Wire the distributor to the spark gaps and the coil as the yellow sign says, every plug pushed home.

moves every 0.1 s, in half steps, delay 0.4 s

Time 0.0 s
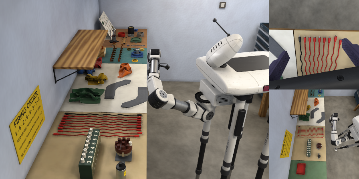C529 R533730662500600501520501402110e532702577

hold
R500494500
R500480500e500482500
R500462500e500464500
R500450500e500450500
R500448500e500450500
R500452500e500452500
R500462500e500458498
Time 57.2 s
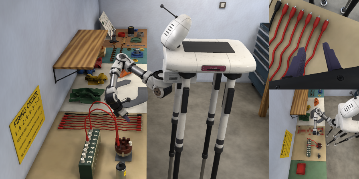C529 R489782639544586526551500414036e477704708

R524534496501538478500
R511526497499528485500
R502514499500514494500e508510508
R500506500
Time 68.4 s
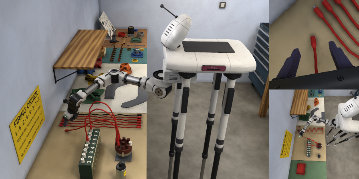C529 R387787636464591520550500587060e464726694

R466550514503504503500
R466564514503504505481
R484566504e493530486
R503554495e500520498
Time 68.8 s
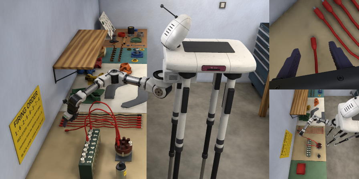C529 R385789637464591521550500586053e464727694

R513536491
R510524494
R505512497
hold
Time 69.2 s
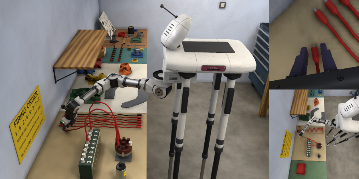C529 R380800639463590523552500585026e462733691

hold
R502504499500502500474
hold
R502504499499500498500
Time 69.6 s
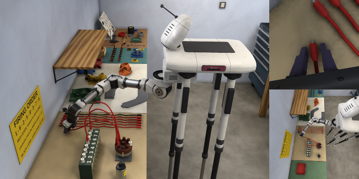C529 R382804638462589523552500586026e462735691

hold
hold
hold
hold
hold
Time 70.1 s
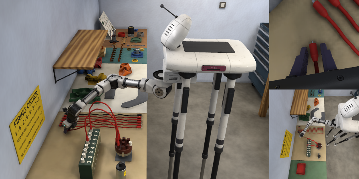C529 R382804638462589524552500585023e462735691

R505484495
R512464486497500495500
R521448466491500485500
R531446442485500476500
R536452414481502470500e482486454
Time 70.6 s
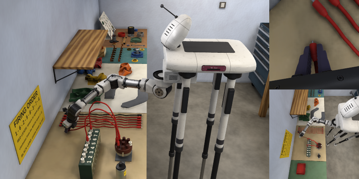C529 R382804638463590523552500585013e462735691

R538460398481502469500e477490437
R538464390482500467500e479498427
R536466387480500466500e480502421
R534466387479502468500e483500418
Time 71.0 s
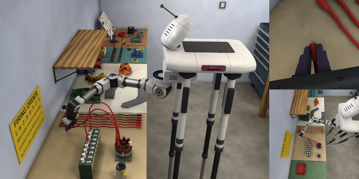C529 R386796631470594518552500585013e462732689

R532466386479502470500
R532466386479502470500
R534468387477502469500
R536466387477500469500
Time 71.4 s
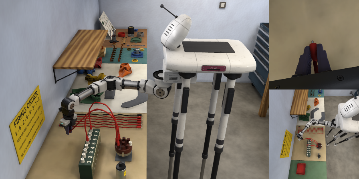C529 R393788610492600505553500585013e457731675

R541464391479500470500
R552458398479500468500e508490419
R566450409481500469500
R576444424481500469500
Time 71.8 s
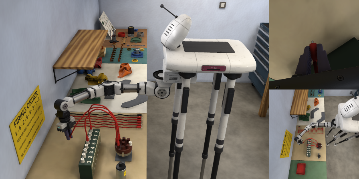C529 R400781588514599490554501584013e455732657

R586444437482498471500
R582458452484498473500
R571474464487500476500
R548496479490500481500e499524512
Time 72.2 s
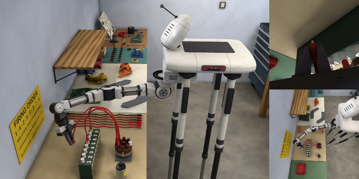C529 R410773567534591476555501584013e457731641

R528510488493500488500
R512510495
R505506497499500498500
hold
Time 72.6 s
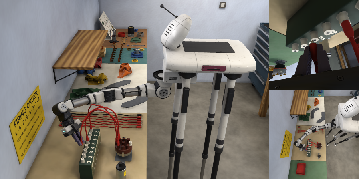C529 R426765556550580467554500584013e457735641

hold
hold
hold
hold
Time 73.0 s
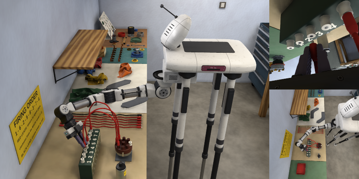C529 R430766555554576465554500584013e457738642

hold
R500506498502500500500
R501510496503500503500
R501514496
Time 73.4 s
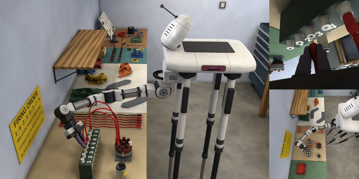C529 R430766555555576465554500584013e457738642

R500512498504500501500
R500512498
R500512498
R502514499500500502500
